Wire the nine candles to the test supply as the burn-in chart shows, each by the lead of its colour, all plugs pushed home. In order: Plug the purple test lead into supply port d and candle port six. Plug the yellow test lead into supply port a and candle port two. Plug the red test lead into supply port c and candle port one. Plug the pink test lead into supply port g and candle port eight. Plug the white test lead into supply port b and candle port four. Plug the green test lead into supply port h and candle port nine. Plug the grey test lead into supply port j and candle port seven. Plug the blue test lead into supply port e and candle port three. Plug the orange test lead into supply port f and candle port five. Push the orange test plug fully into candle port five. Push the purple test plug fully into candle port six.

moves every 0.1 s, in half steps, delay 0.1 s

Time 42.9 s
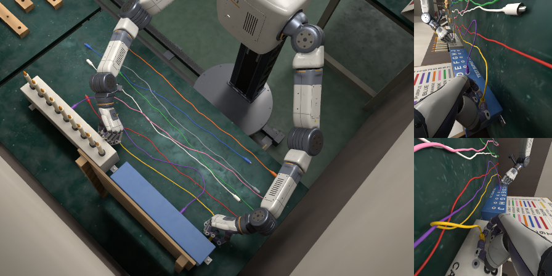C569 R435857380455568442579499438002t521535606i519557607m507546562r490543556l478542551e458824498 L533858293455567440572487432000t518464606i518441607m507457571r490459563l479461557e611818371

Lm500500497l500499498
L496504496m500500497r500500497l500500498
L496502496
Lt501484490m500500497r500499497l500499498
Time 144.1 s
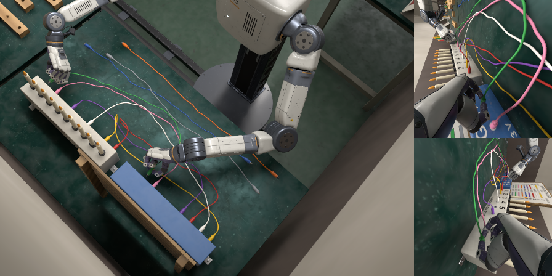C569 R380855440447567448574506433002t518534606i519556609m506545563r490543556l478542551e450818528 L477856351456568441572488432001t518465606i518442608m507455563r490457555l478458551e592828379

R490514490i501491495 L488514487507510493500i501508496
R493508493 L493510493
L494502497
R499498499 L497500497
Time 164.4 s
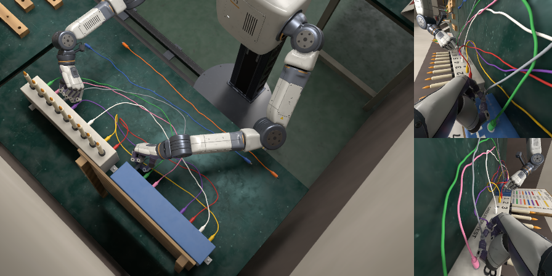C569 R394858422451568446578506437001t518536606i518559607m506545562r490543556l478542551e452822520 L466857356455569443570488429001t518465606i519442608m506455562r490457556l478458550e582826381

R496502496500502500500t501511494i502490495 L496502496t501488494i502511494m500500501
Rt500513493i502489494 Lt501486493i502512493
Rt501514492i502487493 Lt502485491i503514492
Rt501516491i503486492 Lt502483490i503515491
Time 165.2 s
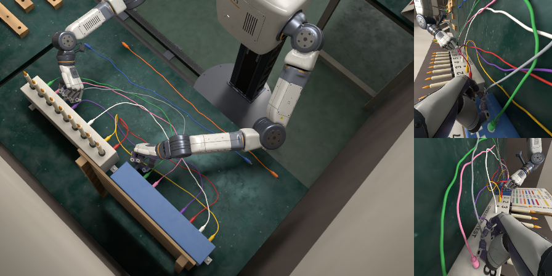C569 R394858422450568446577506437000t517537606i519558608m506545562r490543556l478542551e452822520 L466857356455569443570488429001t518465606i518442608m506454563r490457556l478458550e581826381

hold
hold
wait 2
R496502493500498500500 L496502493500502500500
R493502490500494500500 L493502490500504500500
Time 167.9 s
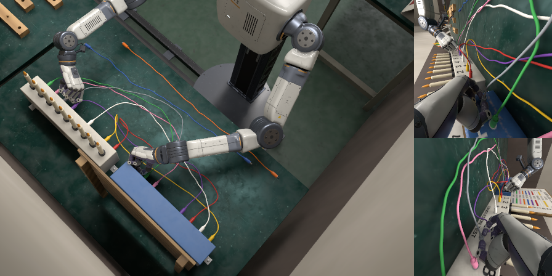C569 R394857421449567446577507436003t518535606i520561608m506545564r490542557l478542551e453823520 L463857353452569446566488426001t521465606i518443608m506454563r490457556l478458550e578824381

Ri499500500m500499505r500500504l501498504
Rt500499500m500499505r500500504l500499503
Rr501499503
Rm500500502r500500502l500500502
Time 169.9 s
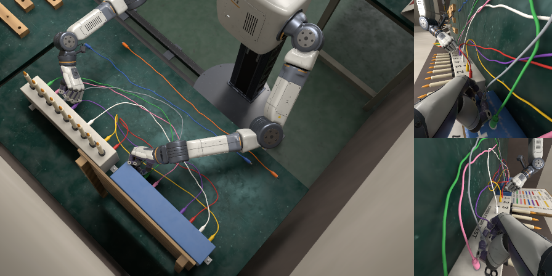C569 R394858421449567446577507436001t517535607i518558609m506544574r490540566l479539559e453823520 L463857353452569446566488426001t521465606i518443608m506454563r490457556l478458550e578824381

Rt502517489i503484489l501500497
Rm500500497r500500497
Rt502518489i501484490m500500497r500500497l501501498
Rm500500497l501500498
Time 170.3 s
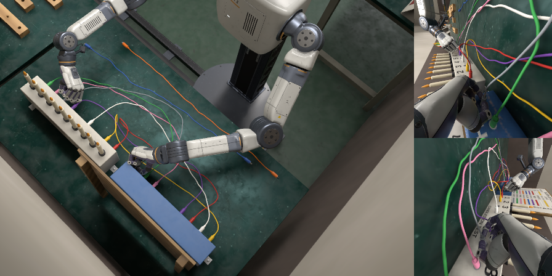C569 R394858421449567446577507436000t518535606i520558608m506544571r490540563l479539557e453823520 L463857353452569446566488426001t521465606i518443608m506454563r490457556l478458550e578824381

R497500497m500500497r500500497l500500498
Rm500500497l500500498
hold
Rm500500497r500501497l500501498
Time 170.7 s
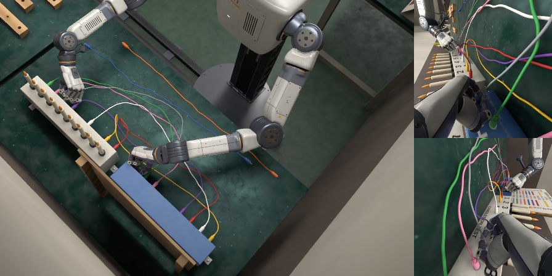C569 R394858421449567446577507436000t518535607i519558608m506544566r490540560l479540554e453823520 L463857353452569446566488426001t521465606i518443608m506454563r490457556l478458550e578824381

hold
hold
R492500491500498500500m500501498r500501499l500501499
R489498488499494501500
R486498485497492500500
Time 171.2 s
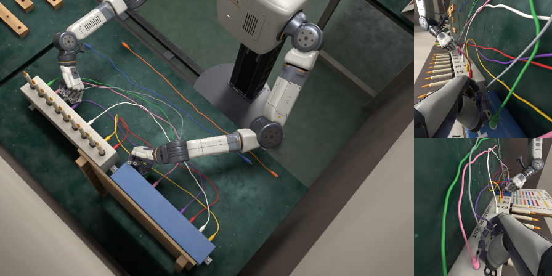C569 R394858421450567445578507437001t519535606i519558608m506545563r490541557l478541552e453823519 L463857353452569446566488426001t521465606i518443608m506454563r490457556l478458550e578824381

R485500484r499501499
R484504483500498500500
R482504481
hold
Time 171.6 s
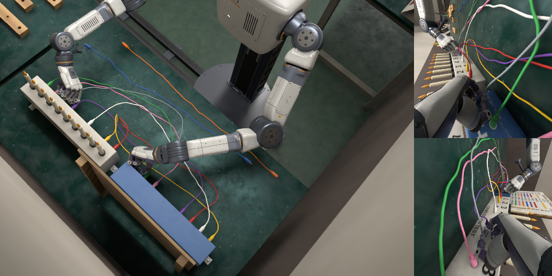C569 R393857420452566443580506440001t521536606i519558608m506545563r490542556l478542551e452822516 L463857353452569446566488426001t521465606i518443608m506454563r490457556l478458550e578824381

R489504486
hold
hold
R492504488t498517490r500501499
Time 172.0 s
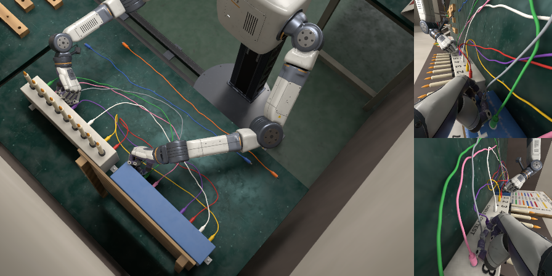C569 R392857419452566443580506440001t521536606i519558608m506545563r490542556l478542551e452821514 L463857353452569446566488426001t521465606i518443608m506454563r490457556l478458550e578824381

R490504487
R486504485
R485504484
hold
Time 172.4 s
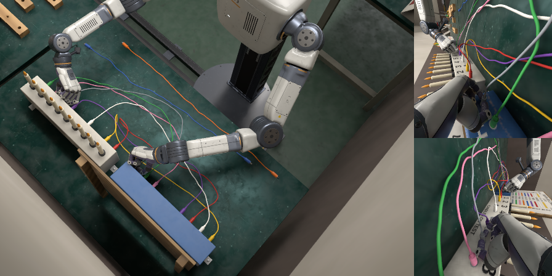C569 R392857419452566443580506440001t521536606i519558608m506545563r490543556l478542551e452821514 L463857353452569446566488426001t521465606i518443608m506454563r490457556l478458550e578824381

hold
hold
R492504491t499509496i501491496 L496502496t499491495i502509495
R497502497t499500500i500499500 L500500500t500500499i500501500
R499498499t500498500i500502500 L501496501t500502500i500498500
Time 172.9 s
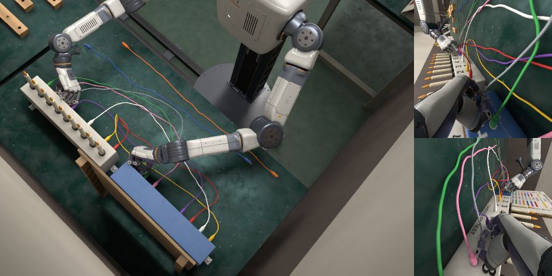C569 R392857418452566443580506440001t521535606i518558608m506545563r490543556l478542551e452821514 L463857354452569446566488426002t521465606i519443608m506454563r490457556l478458550e578824381

R501492501 L503488503t500502501
R507480507 L508476509t500502501
R514468517500502500500 L516468517500498500500t500501500i500499500
R525470529500508500500t499497500i499504500m500499503r500498502l500499502e501500562 L533468532501490501500t498503500i499495500m500501505r500501502l500501501
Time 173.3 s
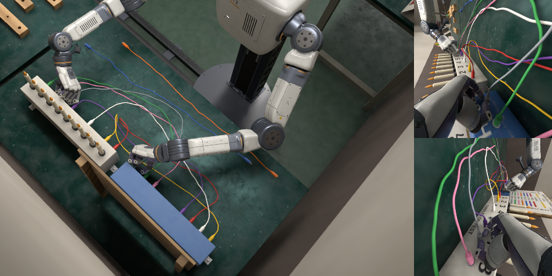C569 R393855419451566443580506440004t521534606i518560608m506545563r490543556l478542551e452821516 L464854355452569446566488426005t521467607i518441608m506454563r490457556l478458550e580824380

R533478541499518499500t498497501m500499506r500499504l501498503 L550476541500480503500t497503500m500500506r500502506l500501504
R535488552499526499500t498497501r500497505l501498506 L575488539500470503500m500500506r500501504l501503507
R529492557497532500500t498498500m500500506r500499506 L591494529498464504500m500500505r500501506l501501504
R521498560497536500500m500500506l500500503 L603500516500460503500t499500500m500501504r500501505
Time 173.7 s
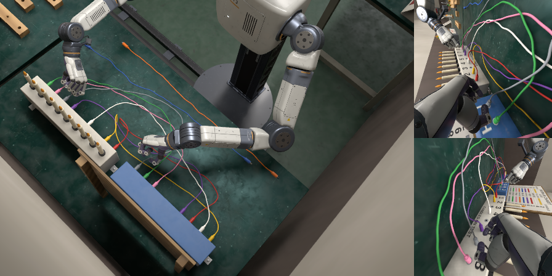C569 R399851430443566451568506427009t519530606i518564608m506544569r490540562l479539557e453822536 L478850362461568438579490440010t518470606i518436608m506455570r490459561l478460556e594829380

R517502561497538500500r500501503l500500502 L604504509500460503500m500500502r500501505l500500502
R511504564496536498500r500500502l500500502 L606506504500458503500m500500502r500500502e580540532
R508506564497536497500r500500502 L606506504497458503500r500500501
R505506564499536499500 L606506504499458501500l500500501
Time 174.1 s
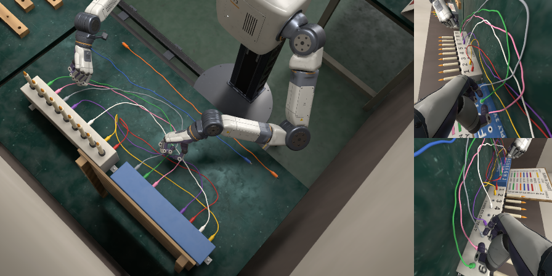C569 R401851441433565464551504414009t518530606i518564608m506544574r490540565l478539559e456820548 L498850364476567430592492461010t518470606i518436608m506456573r490460565l478460558e607835384

R507504562497538500500r500500501 L606504504500458503500m500501501
R507504562497536500500 L605506503500458503500l501500501
R508506564499536499500 L605506503499458501500
R505506564499538499500e546530531 L606506504499458501500
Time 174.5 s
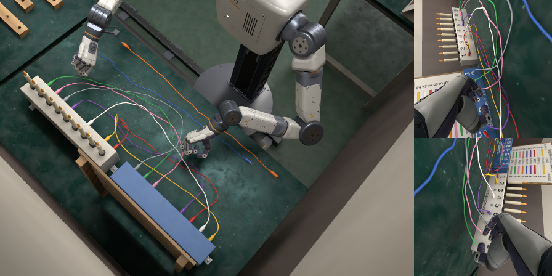C569 R402852456426565483524502403009t518530606i518564608m506544574r490540566l478539559e463820562 L522851365497566425599495492009t518470606i518436608m507457574r490460566l479460559e625841393

R507506562499538499500e553540524 L606506504499460501500l500501501
R507506562497538500500 L607508503499458501500
R508506564497538500500 L606508502499458501500
R507510565499538499500 L605508503500458503500
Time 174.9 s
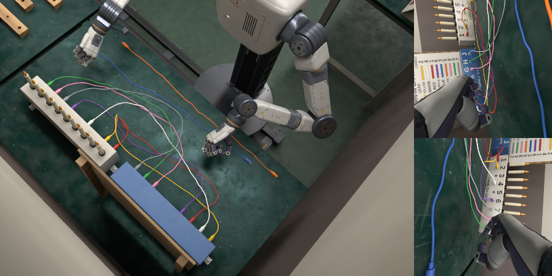C569 R403853468424565498502500400009t518530606i518564608m506544574r490540566l478539559e471826566 L542852366514566426599497516009t518470606i518436608m507457574r490460566l479461560e635841399

R505512564500538500500 L602510503500458503500
R505522558500538500500 L592522504499458501500
R506532553499538499500 L576536502499458501500
R504538543499538499500 L555542500500458500500
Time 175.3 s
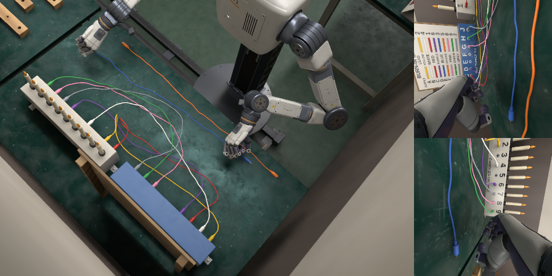C569 R404856481426566517477498403009t518530606i518564608m506544574r490540566l478539559e482834567 L562854367532566432590500543009t518470606i518436608m507457574r490460566l479461560e647840408

R503536530499536499500 L537540501500460500500
R502528517499532499500 L520528501500466500500
R500518508500524500500 L510518502499472501500
R500510503500514500500
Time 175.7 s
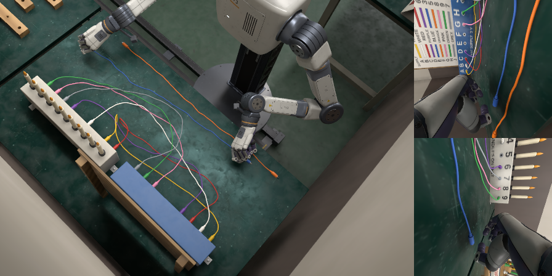C569 R405862488433567532455497411009t518530606i518564608m506544574r490540566l478539559e492843562 L569861367547567443576501564009t518470606i518436608m507457574r490460566l479461560e646845417

L503504500500494500500
L501500499
hold
hold
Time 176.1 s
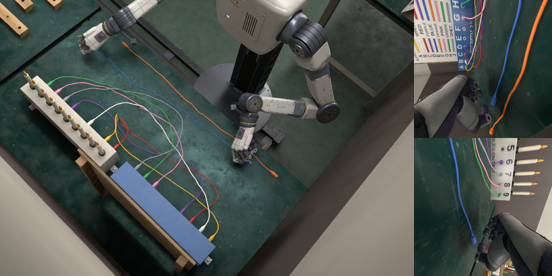C569 R405863488434567535451497413009t518530606i518564608m506544574r490540566l478539559e493845559 L570861367550567445573502568009t518470606i518436608m507457574r490460566l479461560e643847418

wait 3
R501496501
R503496503
hold
hold
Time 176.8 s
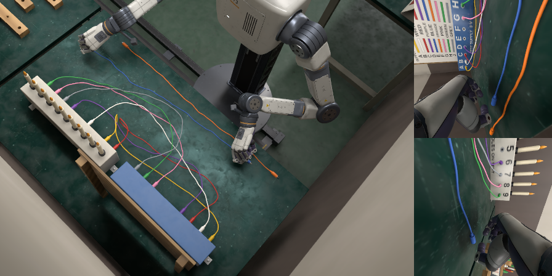C569 R405862488434567535451497413009t518530606i518564608m506544574r490540566l478539559e493845559 L570861367550567445573502568009t518470606i518436608m507457574r490460566l479461560e643847418

hold
R503508500i500499500 L500512500t500499500i500501500
R506518500500502500500t500503500i501497499m500500499r500500499l501500499 L499524501t500496499i501504499m500500499r500500499l500500499
R506526500t499502501i500498500m500500501r500500501l501500500 L500528503t500498499i500502499m499500500r500499500
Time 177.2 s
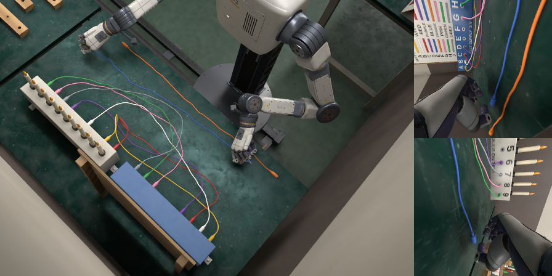C569 R405863488434567535451497413009t518530606i518564608m506544574r490540566l478539559e493845559 L570863367550567445573502568008t518470606i518436608m507457574r490460566l478461560e644847418

R503524500t500502499i500498499m499500500r500500499 L501524501t500496498i500504498m500500499r500500499l501499499
R499524501t500499500i500500501m500500501r500500501 L500518500t500501500i500501500m500500501r500500501l501500500
R499522501t500501499i500498499m500500499r500500499 L499516499t500499499i500503499m500500499r500500499l500500499
R500516500t500503501i501496501m500500501r500500501 L496510496t500502501i500499501m500500501r500500501l500500501
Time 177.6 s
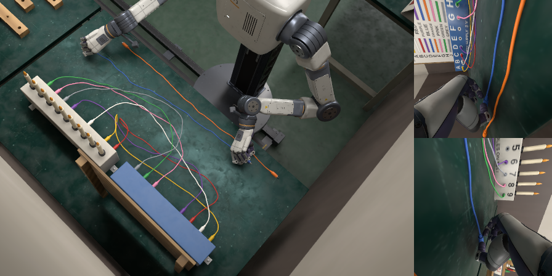C569 R406868489435567535450497413006t518531606i518562608m506544574r490540566l479539559e496847558 L570867368550567445573502568004t518467605i518439607m506457574r490460566l479461559e644847420

R501508499t500504500i501495500 L495506494500504500500t500501501
Rt500504501m500500501 L497504494
Ri500494499 L501506499t500496501i500504501
Rt500499500i500498499r500500499 L501506501
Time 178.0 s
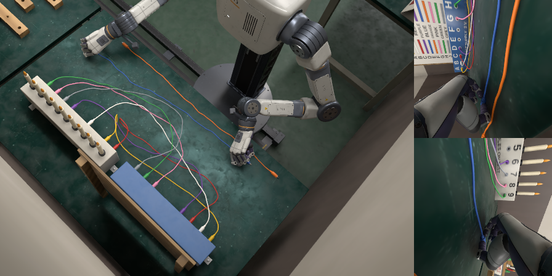C569 R406869488434567535450497413002t517535606i518559608m506543574r490540566l479539559e496847558 L569869367549567444574502567005t517468606i518439608m506457574r490460566l479461560e645847420

Rt501502498i501495497m500500498r500500498l500500499 L500506503i500505500
Rt502505497i502493496m500500497r500500497l500500497 Lt500501500i500501499
Rm500500497r500500497 Lt501499498i501504497m500500499r500500499l500500499
Rt501506497i501493497m500500497r500500497l501500497 Lt501496497i501506496m500500497r500500497l500500497
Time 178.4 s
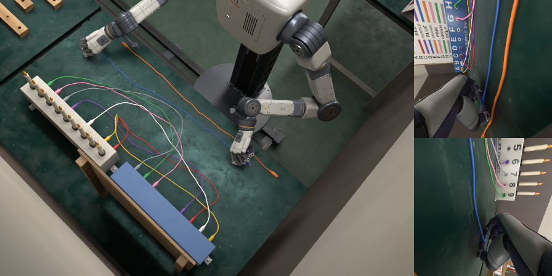C569 R406869488434567535450497413001t517535606i519558607m506544572r490540564l479540557e496847558 L569869367549567444574502567002t517465606i518441608m506457574r490460566l479461560e645847420

R501506501501500499500m500500497r500500497 Lt501494497i501507497l501500497
Rt501506497m500500497r500500497l501501498 Lm500500497r500500497
Rm500500497r500500497l500500498 Lm500500497r500500497l501499498
Lm500500497l501500498
R501502501t502510495i502490495m500500497r500501498l500500498 L497502500t502490495i502510495m500500497r500500497l500500498
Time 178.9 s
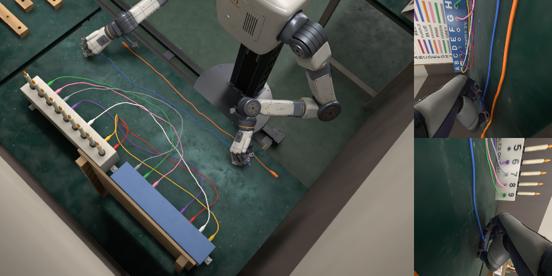C569 R406869488434567535450497413001t517535606i518558607m506544567r490540560l479540554e496847558 L569869367549567444574502567001t517465606i518442607m507457569r490460562l479460556e645847420

R503494500t503514492i503486492m500500497r500501498 L494494497t503486493i503514493m500500497r500500497l500500498
R504478496501496499500 L489482491503504500500t503486492m500500497l500500498
R507458490501490501500t502513493i503487493m500501498r500501498l500501499 L481466482506512503500t502486493i502512494m500500497r500499497l500499498
R513448476501480501500t501509495i502492496m500501498l500501499 L471460475508520506500t501491495i502508496m500500497l500499498
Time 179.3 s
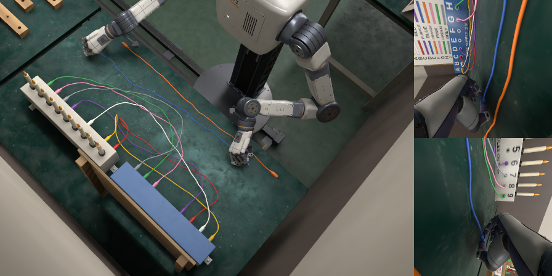C569 R406866488434567535452498412001t518535606i518557607m506544564r490541558l479540552e496847559 L567867366548568444576501566001t518465606i518443608m507457566r490460559l479460553e644847419

R523452454503474500500t500507496i501494497 L461462471511528506500t501493496i501506497m500499498
R526464431501470499500m500501499r499501499l500501499 L454470469514534506500r499499499l500499499
R526480417501468499500 L447480467515536505500t501492496i501507497m500498499
R528490413503468500500t501508496i501493497r499502499 L446488469514534503500t501490495i502508496r500499499
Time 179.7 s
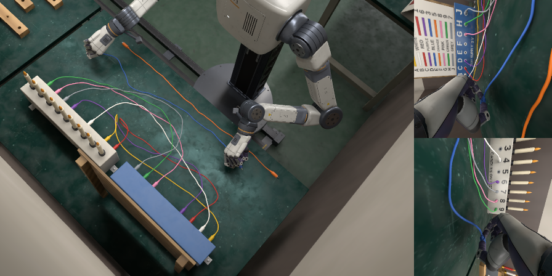C569 R411858477429566523468499405002t518535606i518557608m506545562r490542556l478542551e489843560 L559860360533574442587500549001t518465606i518443608m507456563r490459557l478459551e643844411

R529494412503468500500t501510495i502491496 L443490469513534502500t501489494i502510495r500498499
R529494412500468500500t501509496i501492497 L443490469513536502500t501487493i502511494
R528492413500468500500t501510495i502491496 L443490469511536500500t502486492i502513492
R529492412501468499500t502511494i502490494 L443492469508534500500t502485491i502514491
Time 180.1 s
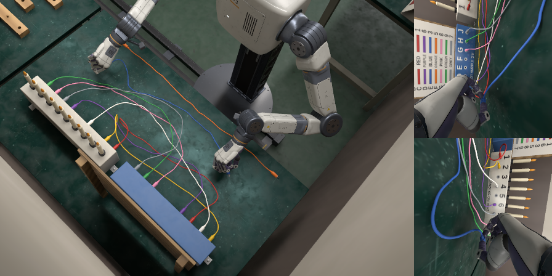C569 R417856459425566508490500401002t517535606i518557608m506545562r489543556l478542551e482842554 L547858353519579442596497527001t517465606i519443608m507454562r490457556l478458551e640839400

R529494412501468499500t502513493i502489493 L443492469507534499500
R528494413500468500500t502514492i502487492 L443492469506534497500
R528494413500468500500t503516490i503486491 L443490469503536497500t502485491
R528492413503468500500 L443492472500536497500
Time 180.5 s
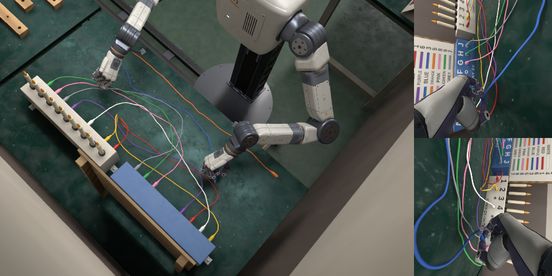C569 R423855439425566490514502401002t517535606i518557608m506545562r489543556l478542551e474841543 L533856346505582443600494500001t517465606i521443608m507454562r490457556l478458551e632833389

R529492412503468500500e472496441 L444492470499536499500
R529492412501468499500t502516490 L443492472496536498500
R529494412500468500500 L443492469493536498500
R528492413500468500500 L443492469492534500500
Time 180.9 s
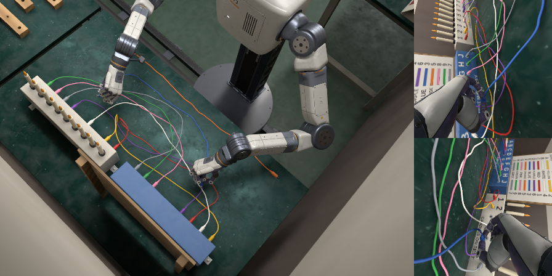C569 R429853422428566477533504406002t518535606i518557608m506545562r489543556l478542551e469840534 L523854341494580441597492479001t517465606i521443608m507454562r490457556l478458551e627830383

R528494413501468499500 L444492470490534501500
R521496414501468499500 L444496470489536503500
R511502418503468500500 L446502466487538504500
R498508431501468501500 L453508465486538505500
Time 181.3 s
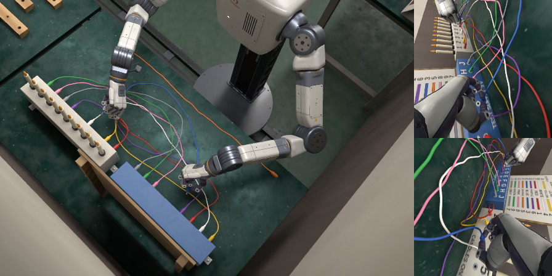C569 R434852404435566463553505415002t518535606i518557608m506545562r489543556l478542551e464836521 L511853334479576439589490456001t517465606i521443608m507454562r490457556l478458551e618827378

R486512447501468499500 L461512468486536508500
R483514467501470499500 L474512475487534507500
R485508481500474500500 L485508484490528507500t503489494i500510494
R492504491500482500500t501514492i503488493 L493502490491520505500t502493497i498506497
